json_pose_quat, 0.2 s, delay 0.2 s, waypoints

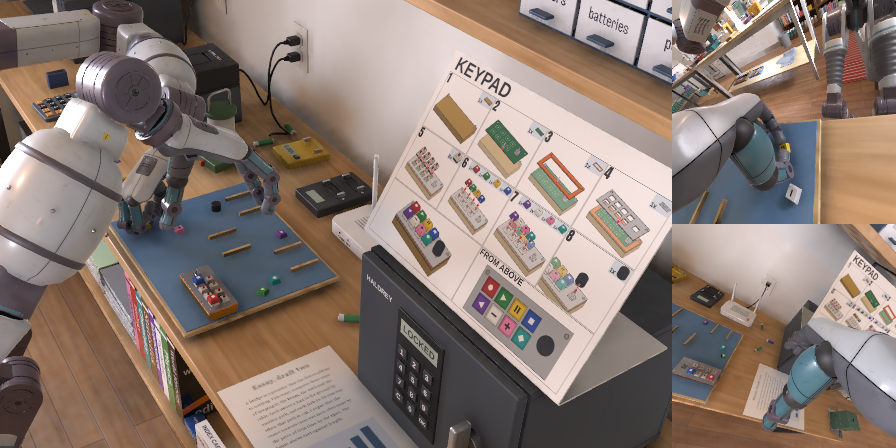R 498 -546 340, 0 0 -100, 100 0 0, 119, tips 21 -14 152, 30 130 154, 6 130 155. L 462 -102 25, 0 0 -100, 78 62 0, 2, tips 24 -40 133, 27 -72 135, 9 -53 89. Camera 243 -1536 1018, 34 75 -57, 92 -40 1
{"right": {"position": [0.498, -0.546, 0.340], "rotation": [0.000, -0.707, -0.707, 0.000], "gripper": 0.119, "thumb": [0.021, -0.014, 0.152], "index": [0.030, 0.130, 0.154], "middle": [0.006, 0.130, 0.155]}, "left": {"position": [0.462, -0.102, 0.025], "rotation": [0.001, -0.435, -0.900, -0.001], "gripper": 0.002, "thumb": [0.024, -0.040, 0.133], "index": [0.027, -0.072, 0.135], "middle": [0.009, -0.053, 0.089]}}

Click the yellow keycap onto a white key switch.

{"left": {"position": [0.464, -0.115, 0.034], "gripper": 0.000, "thumb": [0.024, -0.043, 0.132], "index": [0.028, -0.068, 0.133], "middle": [0.009, -0.054, 0.084]}}
